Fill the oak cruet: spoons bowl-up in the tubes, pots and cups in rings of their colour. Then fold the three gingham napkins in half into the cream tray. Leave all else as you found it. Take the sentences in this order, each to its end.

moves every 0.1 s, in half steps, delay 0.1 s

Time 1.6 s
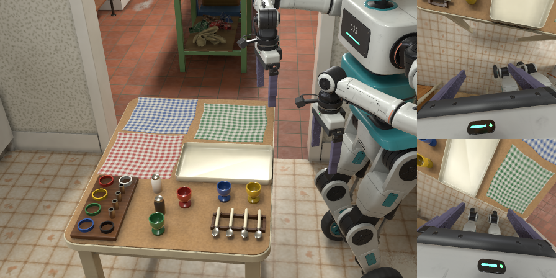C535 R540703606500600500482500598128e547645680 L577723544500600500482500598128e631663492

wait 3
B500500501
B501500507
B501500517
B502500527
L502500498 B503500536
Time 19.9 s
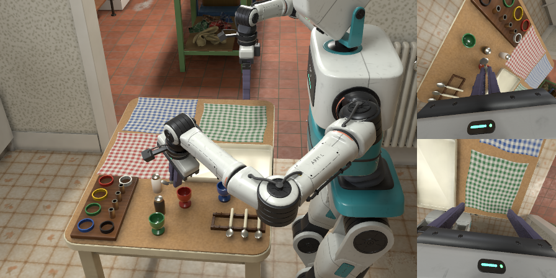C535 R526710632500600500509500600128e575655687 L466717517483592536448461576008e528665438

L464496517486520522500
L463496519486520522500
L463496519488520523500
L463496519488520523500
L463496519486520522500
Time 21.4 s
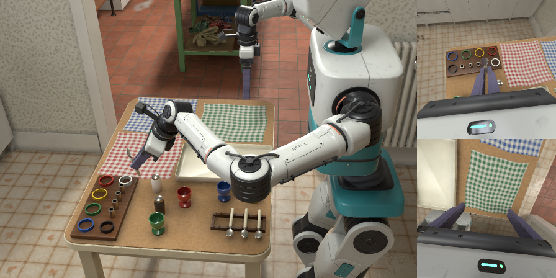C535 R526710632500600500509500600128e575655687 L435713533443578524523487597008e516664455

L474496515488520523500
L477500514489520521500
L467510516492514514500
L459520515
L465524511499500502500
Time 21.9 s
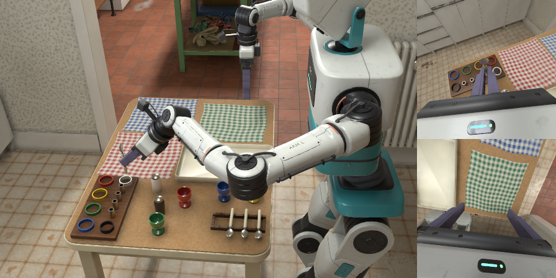C535 R526710632500600500509500600128e575655687 L426715538435571526537500593008e514666459

L478522506
L488512502
L496504498
hold
hold
hold
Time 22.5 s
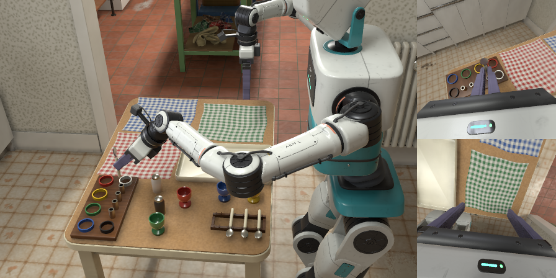C535 R526710632500600500509500600128e575655687 L423718538434571526537500593008e513667461

L501504498
L501510498
L500512500500502500500
L500512500
L501512498
L498510499
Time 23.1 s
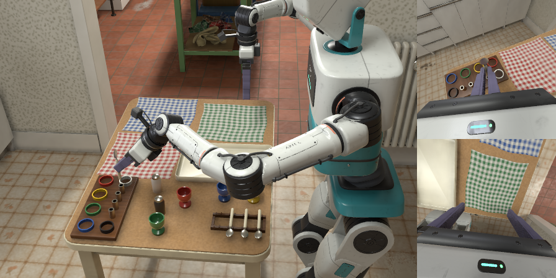C535 R526710632500600500509500600128e575655687 L423721538435571526538500593008e513669461

L498510499
L500512500
L500512500
L500510500
L500510500
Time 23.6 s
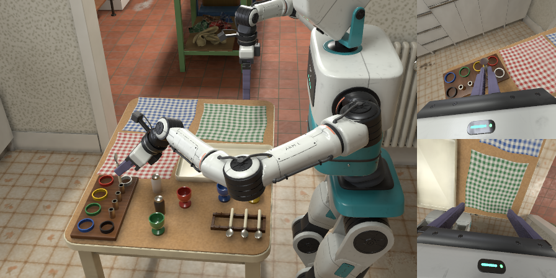C535 R526710632500600500509500600128e575655687 L423724538435571526538500593008e513670461

L500512500
L502512501
L502510501
L500510500
L500512500
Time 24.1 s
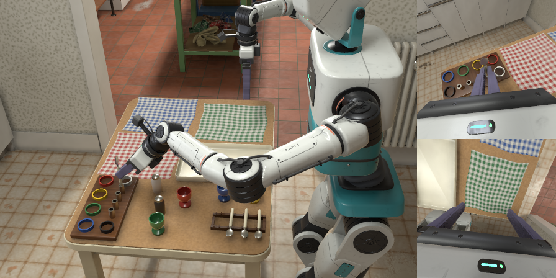C535 R526710632500600500509500600128e575655687 L423727538435571526538500593008e514671462

L499512502
L499510502
L500510500
L500510500
L500510500
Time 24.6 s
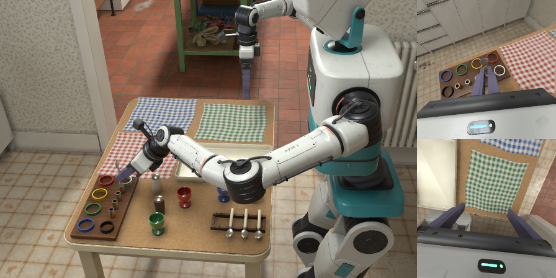C535 R526710632500600500509500600128e575655687 L423730538435571526538500593008e514673462

L500510500
L500510500
L500510500
L500508500
L500508500
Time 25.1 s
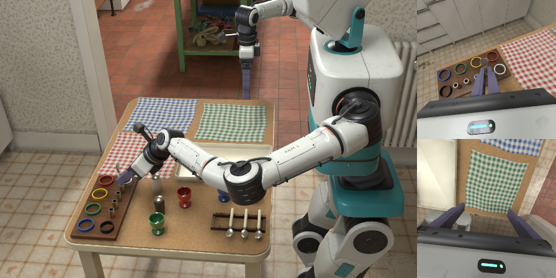C535 R526710632500600500509500600128e575655687 L423733538435571526538500593008e514674462

L500508500
hold
hold
L500504500500500500511
hold
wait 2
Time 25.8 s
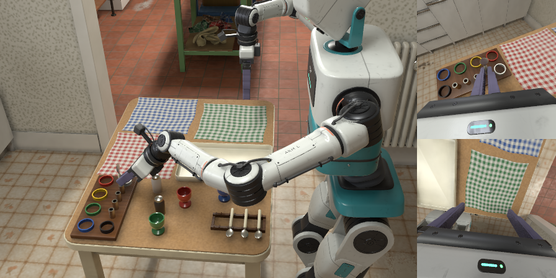C535 R526710632500600500509500600128e575655687 L423733538434570527538500593008e514675462

L500502500
hold
hold
hold
L513486495
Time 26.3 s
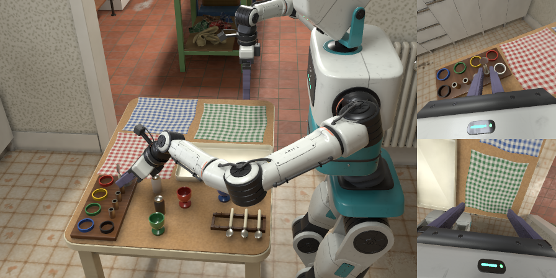C535 R526710632500600500509500600128e575655687 L423734538434571526538500593019e514675463

L527470488
L541458481502498496500
L550460474503494493503
L554470471507488488500
L556482470511482481505
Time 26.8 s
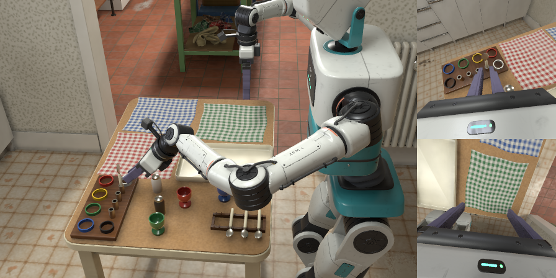C535 R526710632500600500509500600128e575655687 L433725533436572526535497594019e518670452

L558488466512480477500
L561488465514480478500
L563488464514480478500
L563490466512480477500
L556496472513480475500
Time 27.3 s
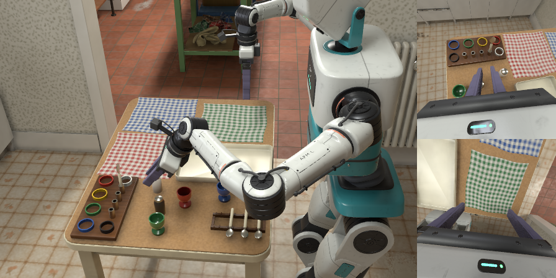C535 R526710632500600500509500600128e575655687 L450721523447581524514481597024e525667442

L546502479513480475503
L538506483512480477500
L533506490514480478500
L533508490514480478500
L533510490512480477500
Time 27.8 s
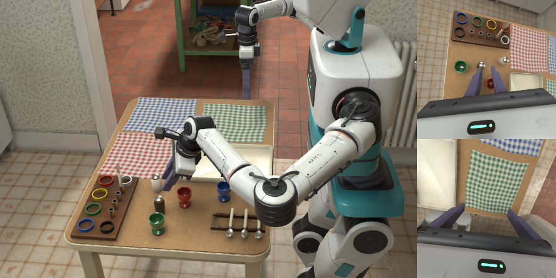C535 R526710632500600500509500600128e575655687 L461722519461588526489468594027e529667438

L533510490512480477500
L532508487511480479500
L533508488513480480500
L533508490514480478500
L533508490514480478500
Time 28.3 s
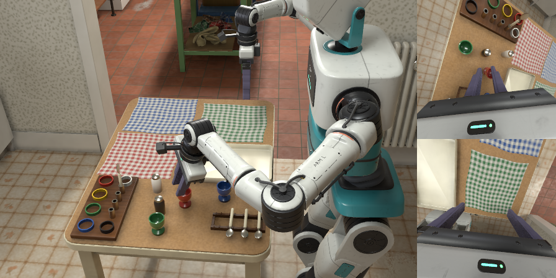C535 R526710632500600500509500600128e575655687 L471724515474592531464461585027e533668434

L532508492512480477500
L532508492512480477500
L533508490513480480500
L533506490513480480500
L534506493514480478500
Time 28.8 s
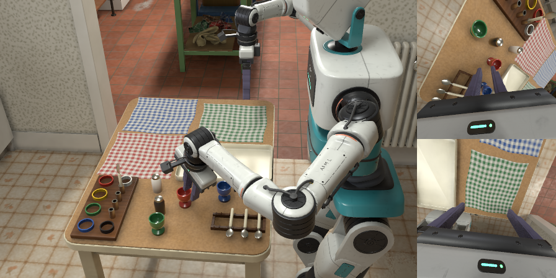C535 R526710632500600500509500600128e575655687 L479726513486592537442462572027e537668431

L534506493512480477500
L533506490511482479500
L533506490513482480500
L532506492514480478500
L532506492514480478500
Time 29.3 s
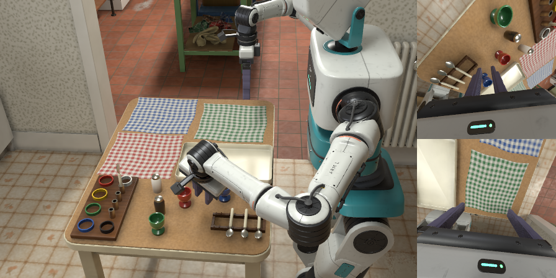C535 R526710632500600500509500600128e575655687 L489728510498588548421469553027e545669425

L530506491512480477500
L530506491512480477500
L530506491513480480500
L533506490513480480500
L530504491514480478500
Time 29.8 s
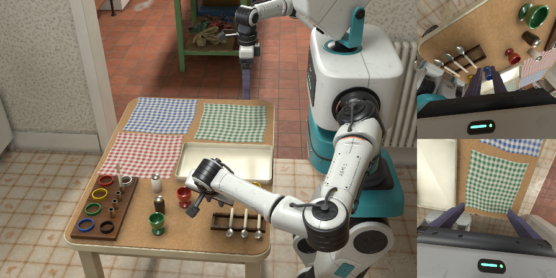C535 R526710632500600500509500600128e575655687 L498729508505580559407482532027e554668421

L527504494514480478500
L522508494511482479500
L522514494510484482500
L522526494508486486500
L518544495506494492500
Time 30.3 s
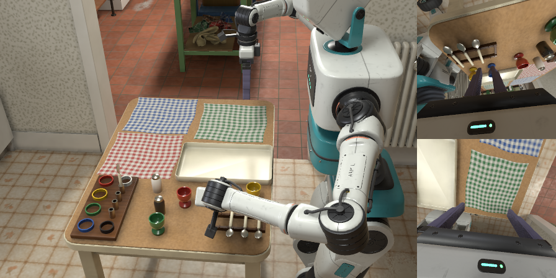C535 R526710632500600500509500600128e575655687 L505732506508572569401498514027e560667418

L508558497
L503552499500500500500
L501536498e492504503
L500516500
hold
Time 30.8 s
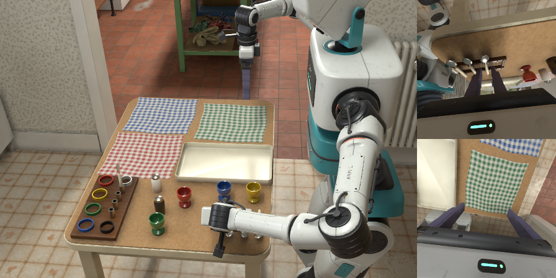C535 R526710632500600500509500600128e575655687 L507744505509570570401500512027e559669419

hold
L502500501500500500494
hold
hold
hold
L501500498500500500494
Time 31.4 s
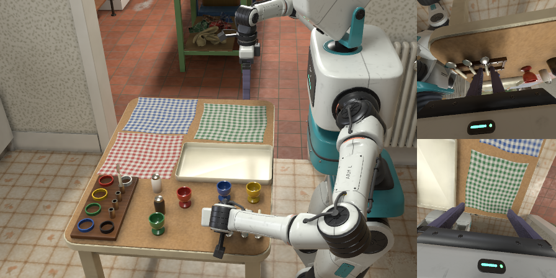C535 R526710632500600500509500600128e575655687 L506744505508571570401500512021e559669419

hold
L500500500500500500494
hold
L499500502500500500497
hold
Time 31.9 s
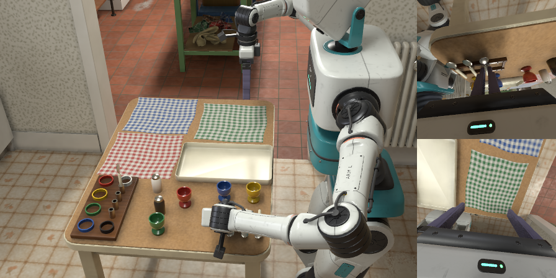C535 R526710632500600500509500600128e575655687 L507744505508571570401500512008e559669419

hold
hold
L500480500
L498456499
L491444501497504503500
L482442501495508507500
